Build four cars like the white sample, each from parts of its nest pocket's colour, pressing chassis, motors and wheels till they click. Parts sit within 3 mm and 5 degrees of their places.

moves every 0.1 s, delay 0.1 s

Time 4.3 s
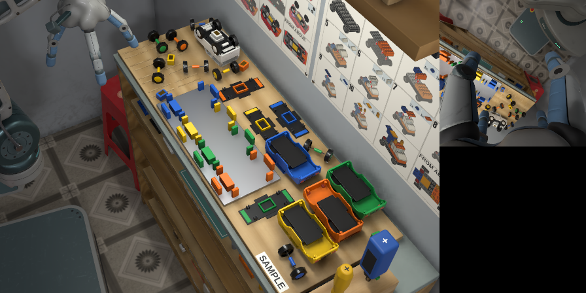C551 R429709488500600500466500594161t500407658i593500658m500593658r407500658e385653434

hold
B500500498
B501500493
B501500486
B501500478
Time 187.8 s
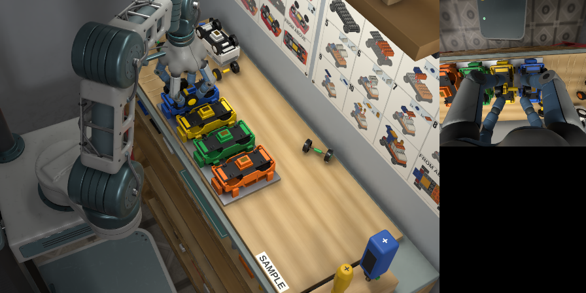C551 R480742489502600502530497595049t500467657i533500657m500535657r465500657e454656424

R505512492499498500500
R502519498
R500523499
R499518500
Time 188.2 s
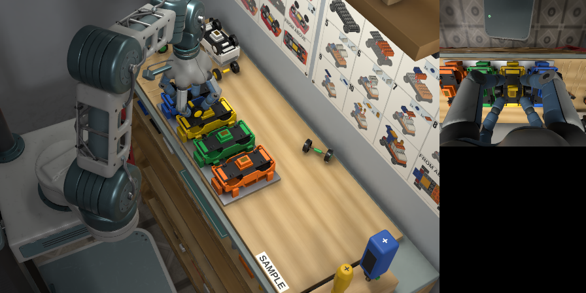C551 R483747484502600501526498597049t500467657i533500657m500535657r465500657e453656422

R500510500e498504503
hold
hold
R500500501
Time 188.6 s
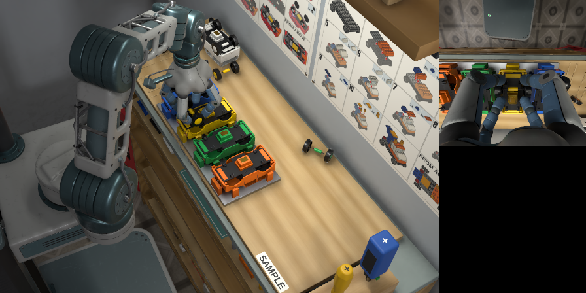C551 R482752484502600501526499597049t500467657i533500657m500535657r465500657e453658424

hold
Ri495500498m499493498
R499503499500501500500m499493498
R498506498m499493498
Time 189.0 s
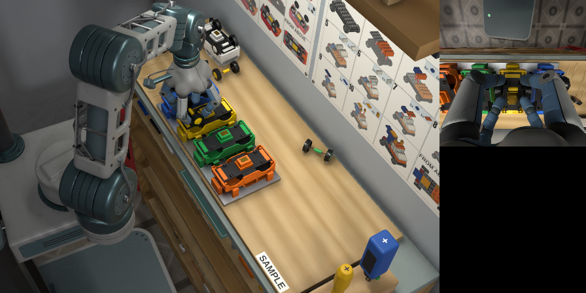C551 R482752484502600501526498596049t500467657i533500657m500535657r465500657e453658424

R498508498500501500500m499493498
R499509499m499493498
R500509500500501500500m499493498
R500509500m499493498
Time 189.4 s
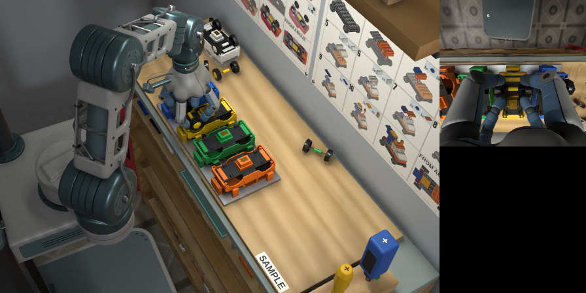C551 R482756484502600501528498596049t500467657i533500657m500535657r465500657e453658425

R500510500m499493498
R500511499i495500499m499493498
R500513499m499493498
R500517499i494500498m500494498
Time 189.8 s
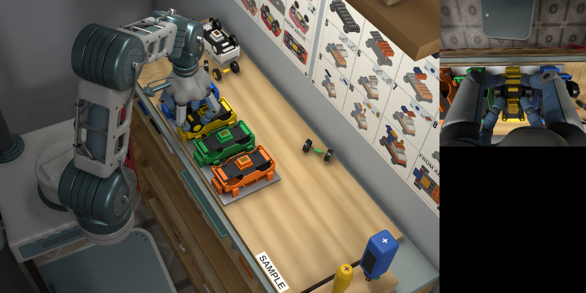C551 R482758484503600502528498596049t500467657i533500657m500535657r465500657e454658426

R500517499
R500515499
R500506499
R500497499
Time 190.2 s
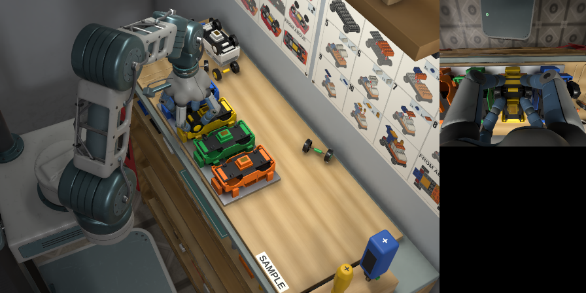C551 R482759484503600501528498596049t500467657i533500656m500535656r465500657e454659426

R500494499
R500494500
R500495500
hold
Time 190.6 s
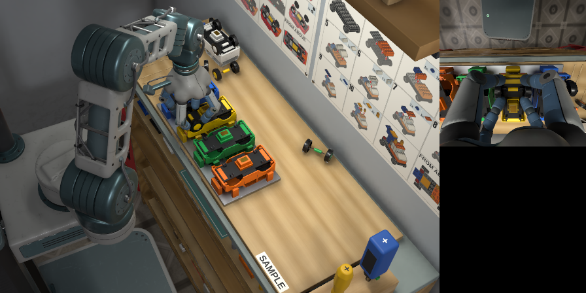C551 R482757484502600501528499596049t500467657i533500657m500535657r465500657e454658425

hold
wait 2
R500504500t500505498i492500498m500492498r508500497
R500507500t500504499i494500499m500494499r506500499
Rt500501500i498500500m500498500r502500500
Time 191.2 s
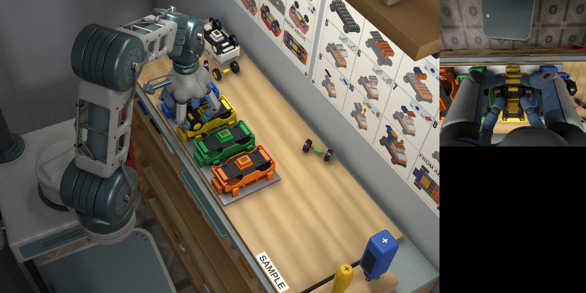C551 R482757484502600501528498596049t500467657i533500657m500535657r465500657e454658425

Rt500499500i501500500m500501500r499500500
R499497500t500497500i503500500m500503500r497500500
R499491502t500500499i500500499m500500499r500500499
R498482507t500498500i502500500m500502500r498500500
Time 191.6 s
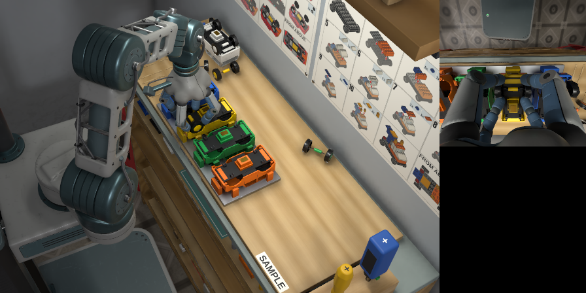C551 R482758484502600501528498596053t500465657i534500657m500537657r463500658e454658425

R496476514t500494500i505500500m500504500r497500500
R492480527m500503500r496500500
R488488538i505500500m500502500
R485496548m500501500
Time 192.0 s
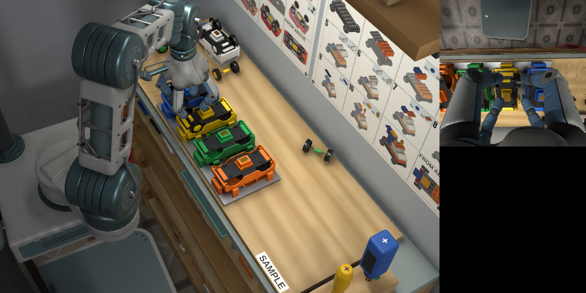C551 R480749490502600501528498596060t500460657i538500657m500540657r461500657e454658427

R483499554500499501500e507514541
R482500556
R482500556
R483501556
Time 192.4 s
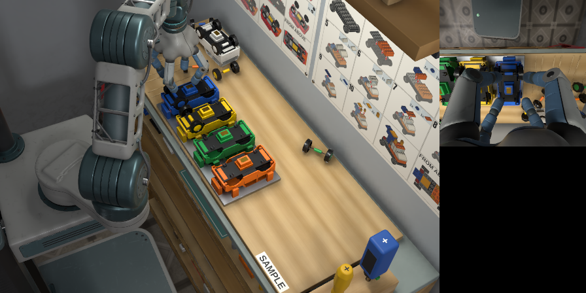C551 R473748512501600500527499596062t500459657i541500657m500540657r459500657e458663444

R482501556
R482500556
R482500556500499500500
R483501556e497524551
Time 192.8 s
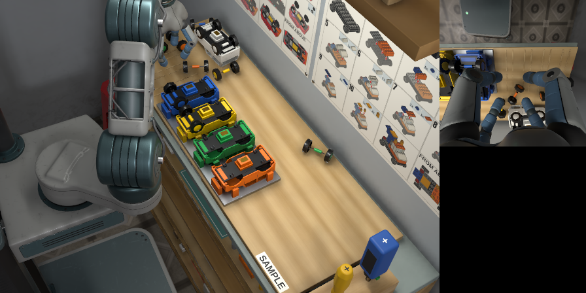C551 R465748536501600500527499596063t500459657i541500657m500540657r459500657e459669465

R482501555
R483500552501500501500
R485501548
R489503537
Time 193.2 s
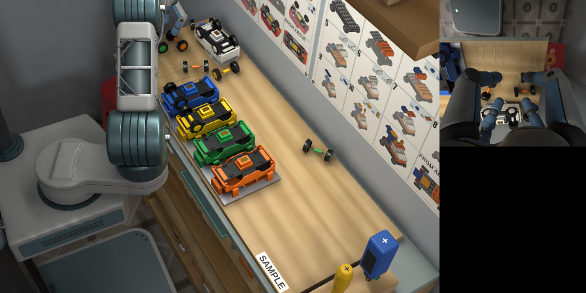C551 R458748559500600499527501596063t500459657i541500657m500540657r459500657e458679487

R491507525
R495516514
R499525506
R501527501
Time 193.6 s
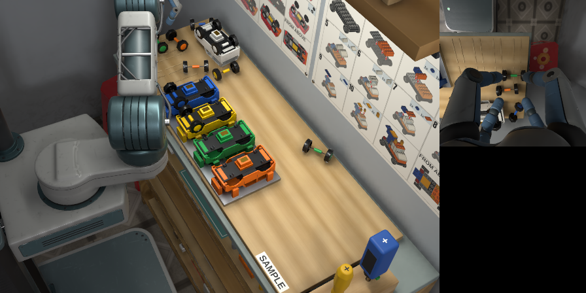C551 R454752571500600500527500596063t500459657i541500657m500541657r459500657e456684499

R500525500
R500518499
R500509500
hold
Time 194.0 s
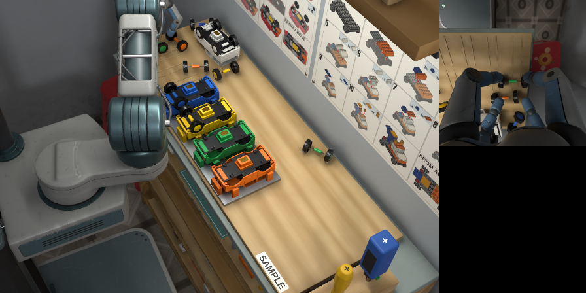C551 R454762571500600500527500596063t500459657i541500657m500541657r459500657e456687500

hold
hold
R500504499500499500500
R500509500
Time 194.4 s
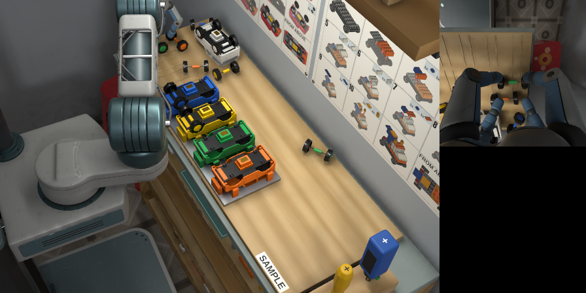C551 R454763571500600500526500596063t500459657i541500657m500541657r459500657e456688500

R500514500500499500500
R500515500
R500512499
R500508500
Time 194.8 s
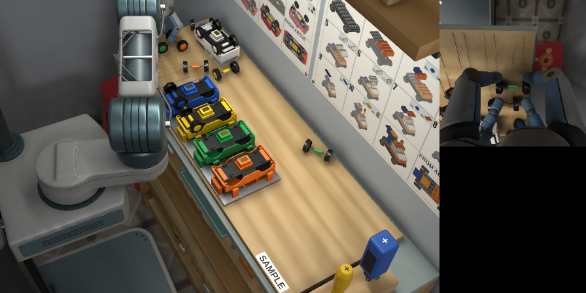C551 R454768571500600500525500597063t500459657i541500657m500541657r459500657e456689500

hold
R500501500
Rt500504500i496500500m500496500r505500500
hold
Rt500504500i496500500m500496500
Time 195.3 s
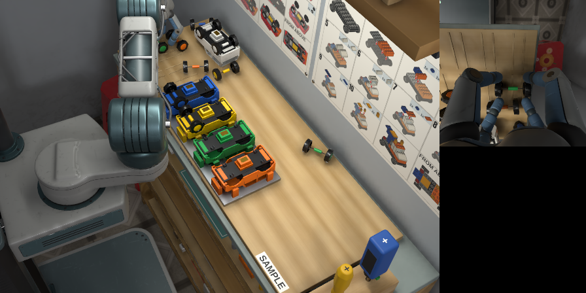C551 R454770571500600500525500597061t500460657i540500657m500540657r460500657e456690500

Rt500504500i496500500m500496500r504500500
Rt500504500i496500500m500496500r504500500
Rt500504500i496500500m500496500r504500500
Rt500501500i500500501m500499500r501500500
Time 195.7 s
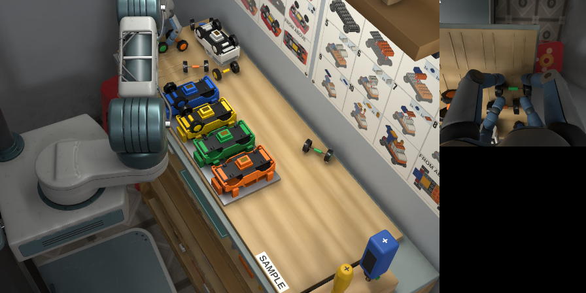C551 R454770571500600500525500597051t500465658i535500657m500535658r465500658e456690500

Rt500503498i495500498m500495498r505500498
Rt500504499i494500498m500494498r507500498
Rt500504499r506500498
hold
hold
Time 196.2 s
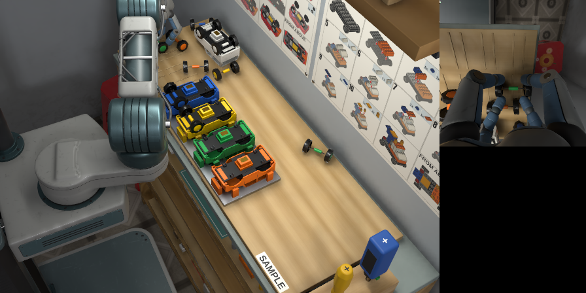C551 R454770571500600500525500597050t500466657i534500657m500534657r466500657e456690500

R500497500
R501491498
R504478493
R509467485
R516459473
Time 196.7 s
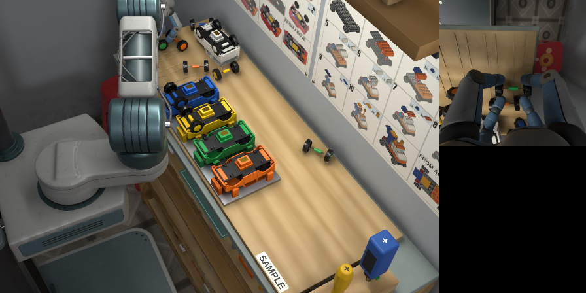C551 R455766570500600500525500597050t500466657i534500657m500534657r466500657e457688499

R523457461e512475461
R528465453499500501500
R531476448
R532488447
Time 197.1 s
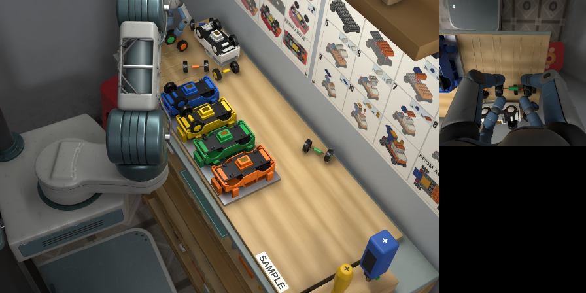C551 R464749555500600501525499597050t500466657i534500657m500534657r466500657e461677483

R532495446
R532499447
R532500447
R532500447499501501500e504492459
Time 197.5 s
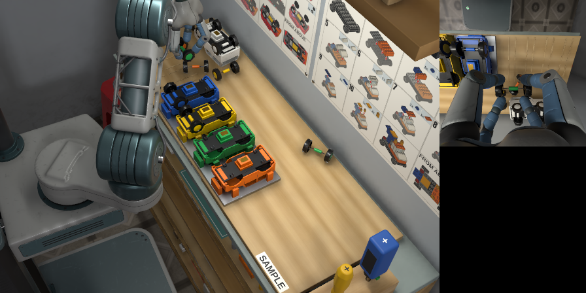C551 R477746533500600500525500597050t500466657i534500657m500534657r466500657e464669463

R532500447
R532500447
R531499448499500500500
R532500447
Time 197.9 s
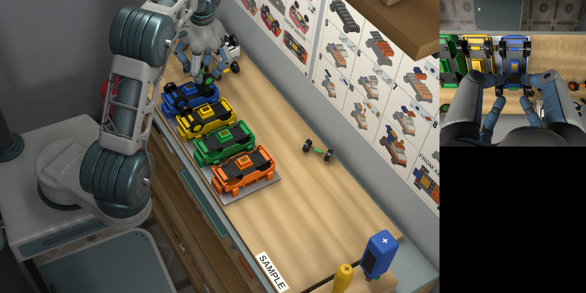C551 R491746510499600500526500597050t500466657i534500657m500534657r466500657e465664445

R532500448499501500500
R531500449
R528500452
R523500461
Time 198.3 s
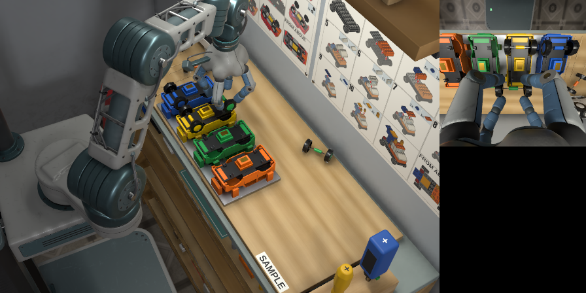C551 R504746488498600500526501596050t500466657i534500657m500534657r466500657e465661431

R517500472
R510500485
R504502493
R501510498
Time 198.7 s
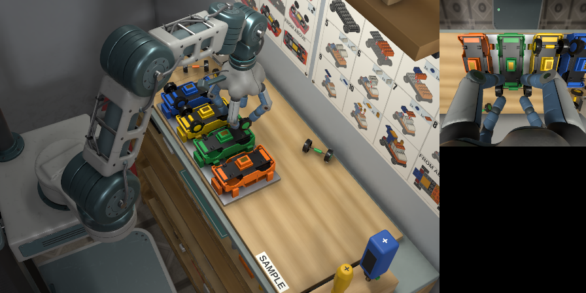C551 R512746475498600500527501596050t500466657i534500657m500534657r466500657e466660425

R500516500e503508505
R500514501
R500509500500500500500
hold
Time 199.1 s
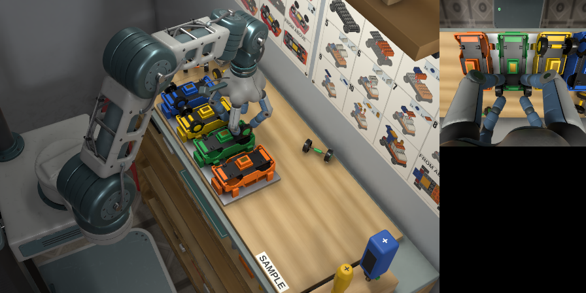C551 R512751475498600499527501596050t500466657i534500657m500534657r466500657e466662426

hold
hold
R500503500500501500500
R500506499
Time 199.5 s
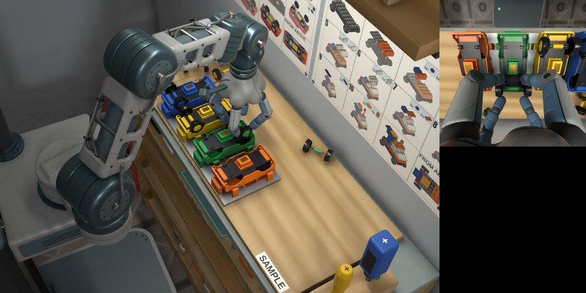C551 R512752475498600499527502596050t500466657i534500657m500534657r466500657e467662426

R500508499
R500509500
R500509500
R500509500
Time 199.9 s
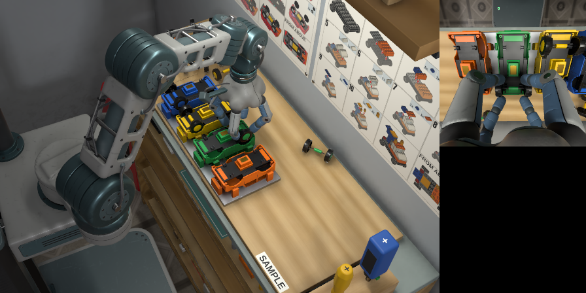C551 R512755474498600499527502596050t500466657i534500657m500534657r466500657e467663427

R500510499
R500511500
R500513500
R500516500
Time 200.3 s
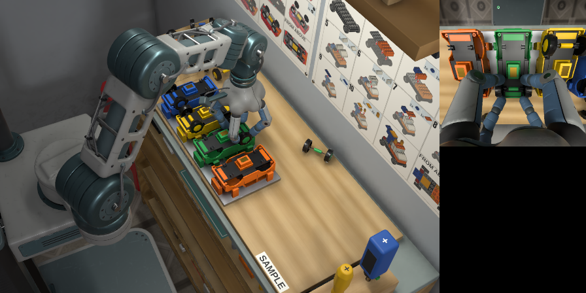C551 R512758474498600499527501596049t500466657i534500657m500534657r466500657e468664428

R500516500
R500514500
R500506500
R500497500
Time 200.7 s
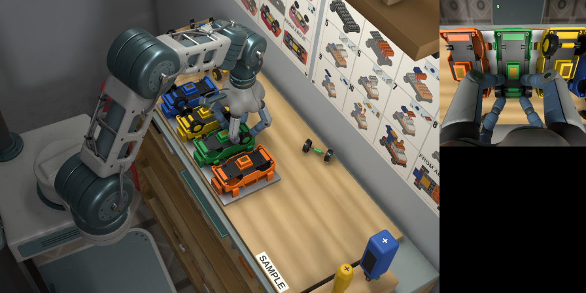C551 R512759474499600499528501596049t500466657i534500656m500533656r466500656e468664428

R500494500
R500493500
hold
R500498500
